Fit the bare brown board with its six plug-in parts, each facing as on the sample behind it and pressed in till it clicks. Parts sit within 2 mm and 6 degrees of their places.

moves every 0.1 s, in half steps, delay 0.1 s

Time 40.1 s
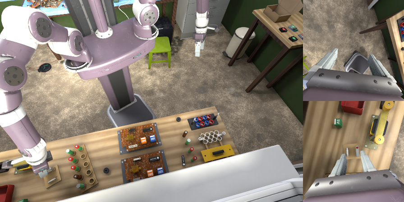C559 R367689269467591476443501582044e395576314 L574672446513595473456481412094e539554451

R486524497
hold
R499498503500500500500
R499498503
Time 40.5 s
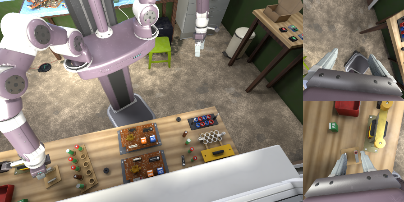C559 R365692268465591478446500584044e395579313 L574672446513595473456481412094e539554451

hold
R498502501500500500484
R498514505
R495528509
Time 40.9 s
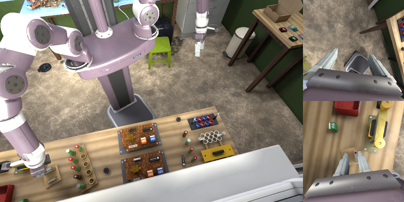C559 R365694268465591478446500584028e394580313 L574672446513595473456481412094e539554451

R495540509500502500500
R495542504
R497536503
R499524503
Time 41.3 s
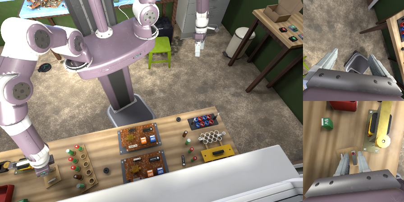C559 R364701270465591479447499585028e394586313 L574672446513595473456481412094e539554451

R501512502
hold
hold
hold
hold
